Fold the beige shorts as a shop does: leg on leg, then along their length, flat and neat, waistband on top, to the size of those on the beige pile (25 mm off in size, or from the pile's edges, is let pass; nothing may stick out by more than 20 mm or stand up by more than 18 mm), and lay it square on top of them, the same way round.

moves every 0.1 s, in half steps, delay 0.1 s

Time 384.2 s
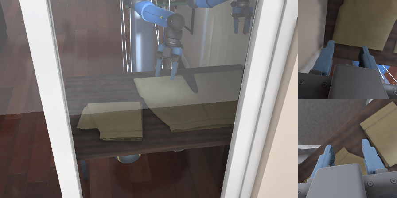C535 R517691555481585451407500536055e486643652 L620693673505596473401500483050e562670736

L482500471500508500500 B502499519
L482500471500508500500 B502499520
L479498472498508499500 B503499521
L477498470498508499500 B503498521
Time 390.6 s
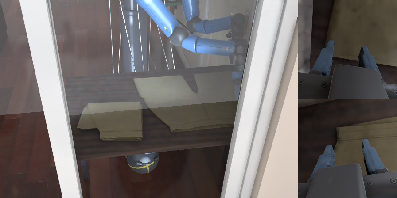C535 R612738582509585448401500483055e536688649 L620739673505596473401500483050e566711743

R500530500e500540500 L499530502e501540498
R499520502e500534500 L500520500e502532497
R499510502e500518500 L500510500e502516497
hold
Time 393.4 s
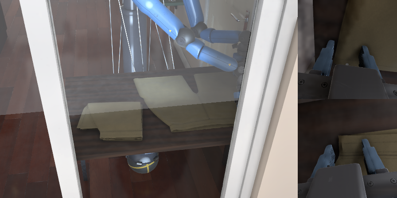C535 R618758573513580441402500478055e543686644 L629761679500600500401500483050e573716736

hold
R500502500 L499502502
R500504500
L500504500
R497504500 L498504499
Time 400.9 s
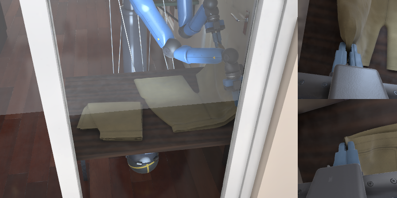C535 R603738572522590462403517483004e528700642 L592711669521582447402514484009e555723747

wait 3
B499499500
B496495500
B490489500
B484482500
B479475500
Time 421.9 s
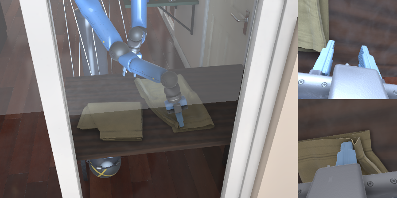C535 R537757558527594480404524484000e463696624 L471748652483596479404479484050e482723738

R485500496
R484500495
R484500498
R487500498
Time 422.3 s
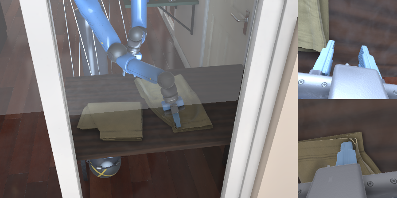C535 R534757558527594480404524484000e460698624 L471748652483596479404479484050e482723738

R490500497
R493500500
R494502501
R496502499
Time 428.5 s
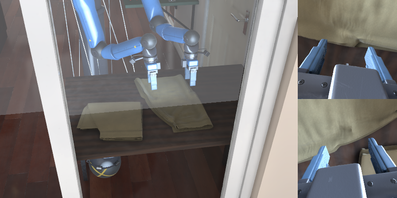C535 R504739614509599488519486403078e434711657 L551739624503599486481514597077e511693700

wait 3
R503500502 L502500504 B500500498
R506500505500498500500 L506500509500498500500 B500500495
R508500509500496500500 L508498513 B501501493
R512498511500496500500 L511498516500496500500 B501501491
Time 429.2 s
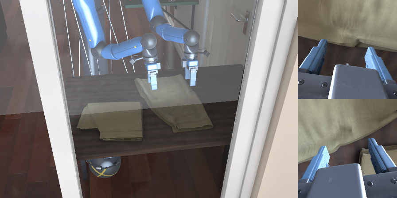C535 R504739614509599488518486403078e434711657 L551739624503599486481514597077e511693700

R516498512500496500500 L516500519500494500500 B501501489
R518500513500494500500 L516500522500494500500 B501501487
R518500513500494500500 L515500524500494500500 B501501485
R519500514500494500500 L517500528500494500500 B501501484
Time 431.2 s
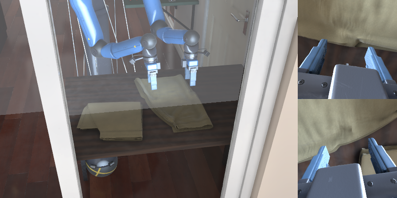C535 R503739614509599488519487403078e433710658 L552739624503599486481514597077e512699700

hold
hold
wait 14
R496500499 L496500499 B501501500
R491500498 L491500498 B502503500
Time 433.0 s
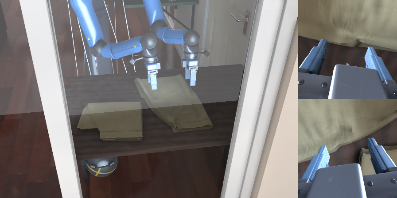C535 R503739614509599488519487403078e433710658 L551739624503599486481514597077e512699700

R488500496 L488500496 B502506500
R484500495 L485500496 B503508500
R481498496 L481498496 B505510500
R479498494 L478498493 B506511500
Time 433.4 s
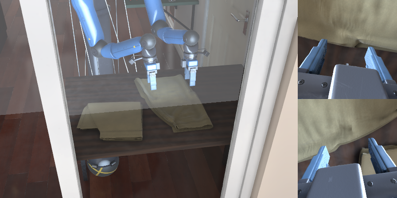C535 R503739614509599488519487403078e434710659 L551739624503599486481514597077e513700701

R476500492 L474500491 B506513500
R472500491 L472502491 B506513500
R472500491 L472500491 B506513500
R473500492 L473498492 B506513500
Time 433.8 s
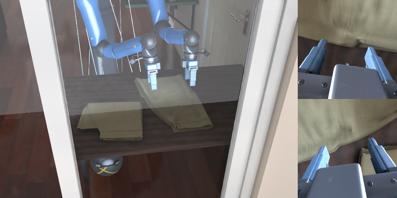C535 R503739614509599488519487403078e436711661 L551739624503599486481514597077e517700702

R473500492 L473498492 B505513500
R476500492 L476500492 B505512500
R478498493 L479500494 B505510500
R481498496 L482498494 B504508500
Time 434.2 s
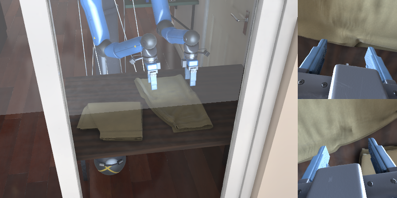C535 R504739614509599488519487403078e438712664 L552739624503599486481514597077e520701704

R486500495 L486498495 B503506500
R491500496 L490498497 B502504500
R494500498 B501502500
hold
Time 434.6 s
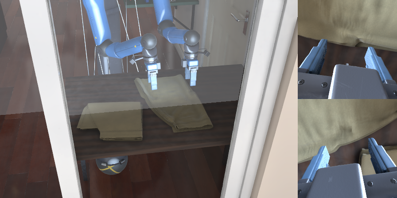C535 R504739614509599488519487403078e440712666 L552739624503599486481514597077e522701704

R502498501 L500500503 B500500498
R505498504500498500500 L504500505500498500500 B500501496
R506500505 L507500508 B501501495
R511500506500498500500 L509500512500498500500 B501501494
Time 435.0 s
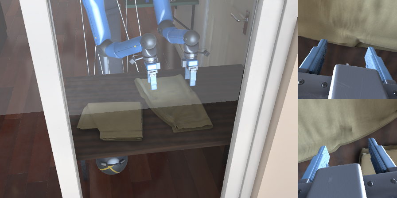C535 R503739614509599488519487403078e440712666 L551739624503599486481514597077e522701704

R514500505500496500500 L510500513500496500500 B501500492
R512500507500496500500 L512500514500496500500 B500501490
R513498510500496500500 L514498515500496500500 B501501489
R517498510500494500500 L514498518500494500500 B501501487
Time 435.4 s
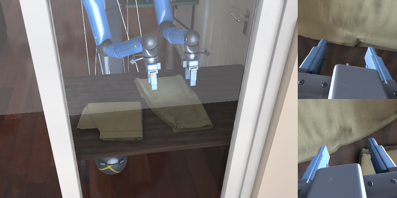C535 R504739614509599488519487403078e440712666 L552739624503599486481514597077e523702704

R519500512500494500500 L517500520500494500500 B501501486
R520500513500494500500 L519500522500494500500 B501501485
R523498512500494500500 L519500524500494500500 B502501484
R525500514500492500500 L521500526500492500500 B502501482
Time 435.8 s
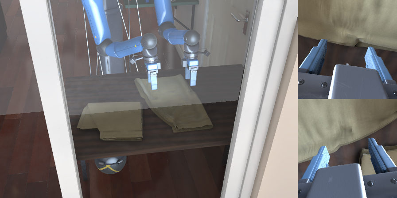C535 R504739615508599488519487403078e440712666 L552739624503599486481514597077e523703704

R526500515500492500500 L522500527500492500500 B501502481
R526500515500492500500 L523500530500492500500 B501502480
R527498518501492498500 L524498531500492500500 B502502479
R528498519501492498500 L526498532501492498500 B502502479
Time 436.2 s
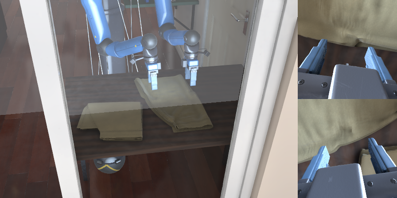C535 R504739614508599488519487403078e440711666 L552739624503599486481515597077e524705704

R530500517500490500500 L526500532501490498500 B502502478
R530500517500490500500 L526500532500490500500 B502501477
R530500517500490500500 L527500533500492500500 B502501477
R531500518500490500500 L527500533500492500500 B501502477
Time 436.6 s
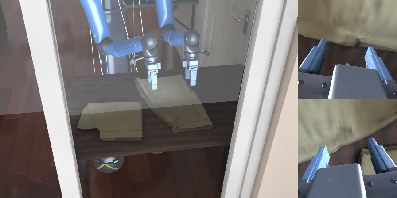C535 R504739614509599488519487403078e440710667 L552739624503599486481514597077e524707703

R531498518500490500500 L529500534500490500500 B501502476
R533498520500492500500 L528500536500490500500 B502502476
R533500520500492500500 L528500536500490500500 B502502476
R532500517500490500500 L529500534503490500500 B502502476
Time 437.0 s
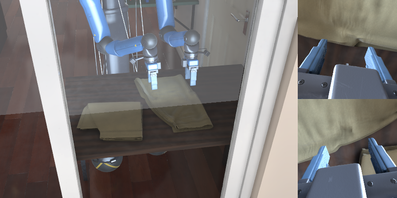C535 R504739615508599488519487403078e440709667 L552739624503599485481515597077e524709703

R531500518501490498500 L527500533503490500500 B502502476
R531498518501490498500 L527498533500490500500 B502502477
R531498518500490500500 L526500535500490500500 B502502477
R530500517498492499500 L526500535500492500500 B502502478
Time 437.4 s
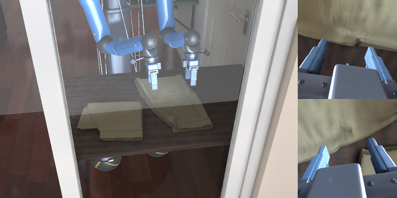C535 R504739614509599489519487403078e440708668 L552739624503599486480514597077e525710702

R530500517498492499500 L526498532500492500500 B502502478
R528500516500492500500 L524500531500492500500 B502502479
R525500516500492500500 L524500528500492500500 B502501480
R525498516500492500500 L522500527501492498500 B501501481
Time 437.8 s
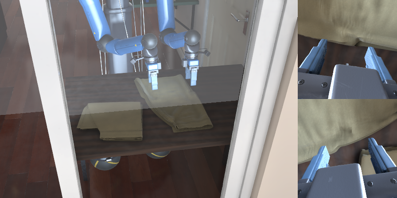C535 R504739614509599488519486403078e440707669 L552739624502599486481514597077e524711702

R525498514500492500500 L521500526501492498500 B501501481
R522498514500492500500 L521498526500492500500 B501502482
R520500513500494500500 L519498524500494500500 B501502484
R522500511501494498500 L519500522500494500500 B501501485
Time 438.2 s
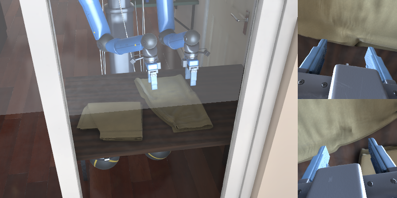C535 R504739615509599488519486403078e441707670 L552739624503599486480514597077e524712701

R519500512501494498500 L517502520500494500500 B502501487
R516500509500494500500 L512500517500496500500 B501501488
R514500508 L512498514500496500500 B501501489
R512498507500496500500 L510500513500496500500 B501501490
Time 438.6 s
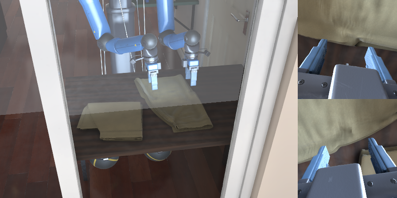C535 R504739614509599488519487403078e441706670 L552739624503599486481514597077e524712701

R511498506 L508500513 B501501492
R509500504500498500500 L507500510500498500500 B500500494
R505500504500498500500 L505498506 B500500496
R502498504 L503498502500498500500 B500500497
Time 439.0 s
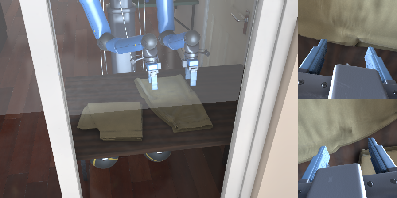C535 R504739614509599488519487403078e441705670 L552739624503599486481514597077e523713700

hold
L502500501
hold
hold
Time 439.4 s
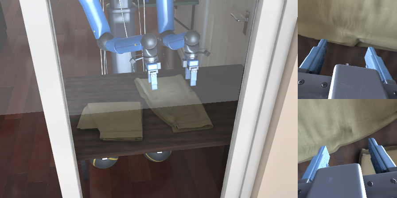C535 R504739614509599488519487403078e441705671 L552739624503599486481514597077e523713700

R500500500
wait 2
R500506500502500501500 L500506500502500501500
R500512500503500502500 L500512500504500501500
R501518498505500504500 L500518497506500499500
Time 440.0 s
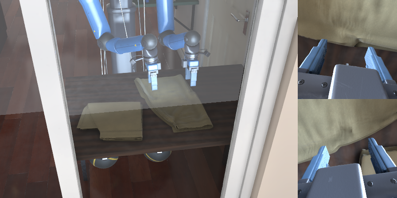C535 R504740614508599489519488403078e441705670 L552740624502599487480513597077e523713700

R500522497506500505500 L498524496507500500500
R500528497506500505500 L498526496509500502500
R501530498508500506500 L500528497509500502500
R501532498508500506500 L500532497509500502500
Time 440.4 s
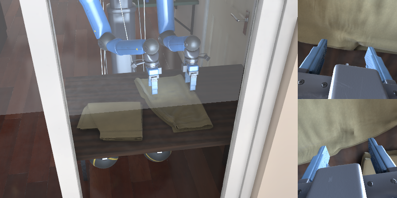C535 R504745614504600494520493402078e442704669 L552745623502600493481507598077e523712698

R500532497506500505500 L500532497508500503500
R500530497505500504500 L500530497506500502500
R501526498505502504500 L498528499504500501500
R500524500 L498526499504500501500
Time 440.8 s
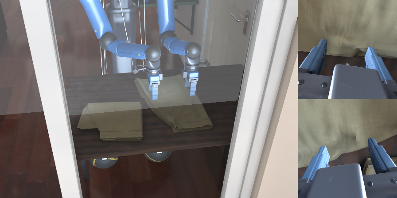C535 R504752613501600499520499402078e444703667 L552753623500600499481501598077e524712696

R500524500 L500522500
R500522500 L500520500
R500518500 L499518502
R499514502 L499514502
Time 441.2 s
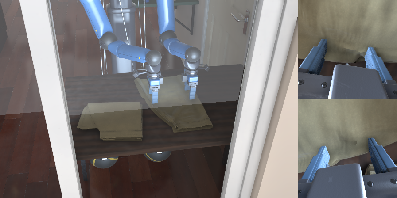C535 R504758613500600500519500402078e444703666 L552758623500600500480500598077e524712696

R499512502 L500514500
R500512500 L502512501
R500510500 L502510501
L500508500
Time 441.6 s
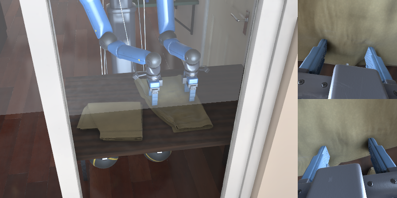C535 R504760613500600500519500402078e444703666 L552760623500600500480500598077e524712696

R500504500
hold
hold
R500504500500498500494 L500504500500500500496
hold
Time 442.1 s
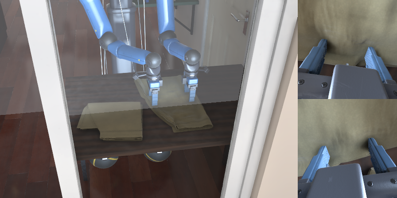C535 R504760613500600500519500402078e444703666 L552760623500600500481500598077e524712697

R500504500500500500500
L500504500500500500497
R500504500500500500497
R500504500500500500490
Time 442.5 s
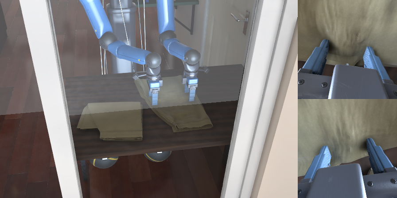C535 R504760613500600500519500402070e444703666 L552760623500600500481500598070e524712697

R500504500500500500496 L500504500500500500496
hold
R500504500500500500497 L500504500500500500494
hold
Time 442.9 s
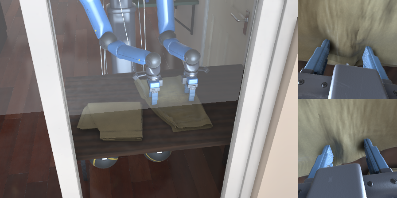C535 R504760613500600500519500402065e444703666 L552760623500600500480500598061e524712697

L500502500500500500497
hold
hold
hold
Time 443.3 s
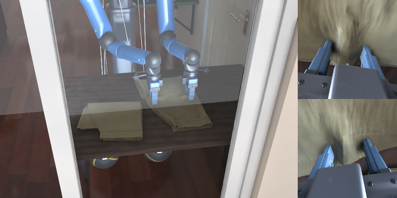C535 R504760613501600500520500402060e444703666 L552760623500600500480500598058e524712697

R500504500502500501494 L500504500500500500496
hold
hold
R500504500500500500494 L501502498502500501494
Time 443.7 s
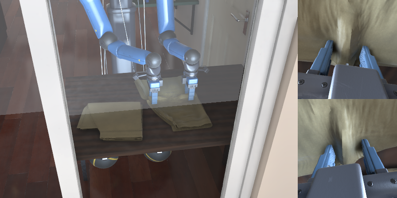C535 R504760613500600500520500402054e445702666 L551760623500600499480501598054e524712697

hold
hold
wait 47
R499504502500500500494 L500502500500500500494
hold
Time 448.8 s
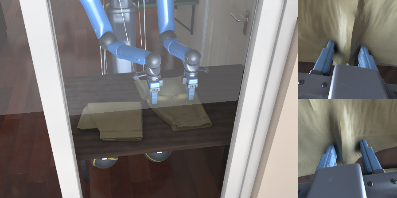C535 R504760613500600500520500402048e444702666 L552760623500600500481500598048e524712697

hold
R500504500500500500497
L501502498500500500497
L501504498500500500490
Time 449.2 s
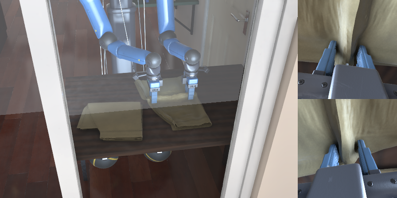C535 R504760613501600500520500402040e444703666 L551760623500600500481500598040e524712697

R500504500502500501496 L500504500500500500496
L502502501
hold
hold
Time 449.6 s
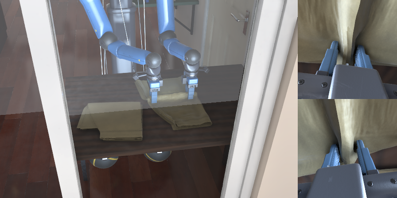C535 R504760613500600500520500402036e445702666 L552760623500600500481500598036e524712697

R499502502500500500494 L500502500500500500494
hold
R500504500500500500497
hold
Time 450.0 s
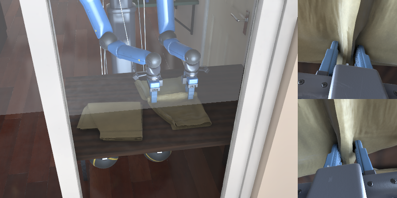C535 R504760613500600500520500402028e444703666 L552760623500600500481500598034e524712697

hold
hold
R498504499500500500496 L501502498500500500494
hold
R499504502
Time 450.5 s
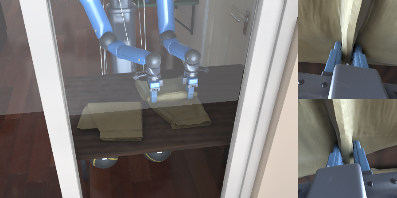C535 R504760613501600500520500402024e444703666 L552760623500600500481500598024e524712697

R499504502500500503494 L500504500500500500494
hold
R500504500500500500500 L500502500500500500497
hold
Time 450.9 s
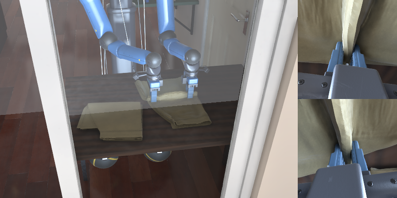C535 R504760613500600500520500402019e445702666 L552760623500600500481500598019e524712697

hold
R499504502502502501493 L501504498500500500495
hold
hold
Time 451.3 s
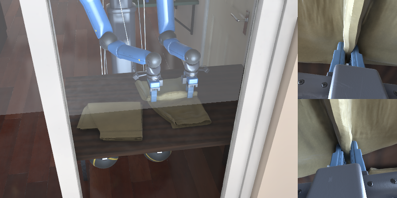C535 R505760613500600500519499402014e445702666 L552760623500600500481500598014e524712697

R499506502500500500494 L500502500500500500494
hold
hold
R497506500502500501494 L500504500500500500494
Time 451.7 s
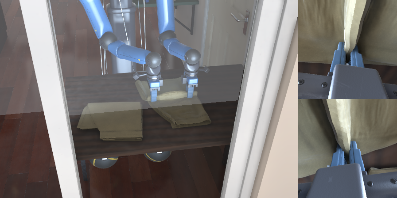C535 R505760613501600499519499402012e444703666 L552760623500600500481500598012e524712697

R497506500502500501494 L500504500500500500494
R496506502502500501494 L500502500500500500494
R496506502502500501494 L500502500500500500494
R497506500502500501494 L500504500501500498495
